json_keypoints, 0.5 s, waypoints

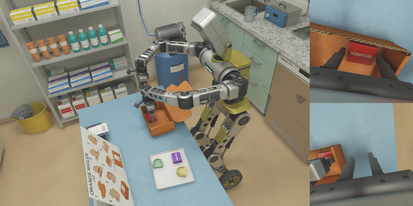R 506 -206 142, 17 0 -99, 0 -100 0, 35. L 503 -42 34, 0 0 -100, 0 -100 0, 80. Base. Camera 708 1111 1165, -16 -73 -66, -95 30 -11
{"right": {"points": [485.3, -205.5, 260.1, 505.8, -177.9, 141.9, 505.8, -233.2, 141.9]}, "left": {"points": [503.0, -41.5, 154.0, 503.2, -91.6, 34.1, 502.8, 8.2, 33.9]}, "base": [0.0, 0.0, 0.000]}

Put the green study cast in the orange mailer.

{"right": {"points": [485.2, -205.3, 260.1, 505.7, -177.7, 141.9, 505.7, -233.0, 141.9]}, "left": {"points": [512.6, 11.0, 227.5, 511.6, -39.1, 107.6, 514.6, 60.6, 107.4]}, "base": [-0.1, 0.0, 0.000]}
